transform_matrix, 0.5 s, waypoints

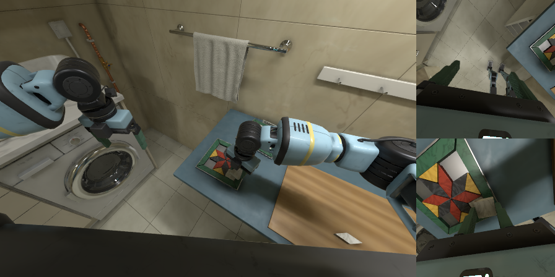R 452 -98 845, 0 -1 -100, -69 -72 0, 42. L 432 286 1011, 0 0 -100, 0 -100 0, 110. Base. Camera 171 5 1353, 66 4 -75, 7 -100 0
right matrix: 0.725 -0.689 0.003 0.452 -0.689 -0.725 -0.008 -0.098 0.008 0.004 -1.000 0.845; gripper: 0.042
left matrix: 1.000 0.000 0.001 0.432 0.000 -1.000 0.001 0.286 0.001 -0.001 -1.000 1.011; gripper: 0.110
base: 0.000 0.000 0.000

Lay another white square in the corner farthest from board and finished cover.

right matrix: 0.861 -0.508 0.008 0.503 -0.508 -0.861 -0.004 -0.001 0.009 -0.001 -1.000 0.838; gripper: 0.036
left matrix: 1.000 0.000 0.000 0.432 0.000 -1.000 0.000 0.286 0.000 0.000 -1.000 1.011
